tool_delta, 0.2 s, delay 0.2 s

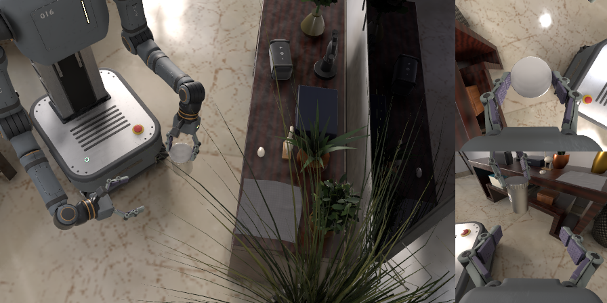R -241 1362 587, 80 33 49, 51 4 -86, 106. L -100 1340 731, -17 89 -41, -92 1 39, 77. Camera 1810, 4 88 48, 100 -4 0

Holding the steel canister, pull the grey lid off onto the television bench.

R486462576508509493500 L523522540484500531482
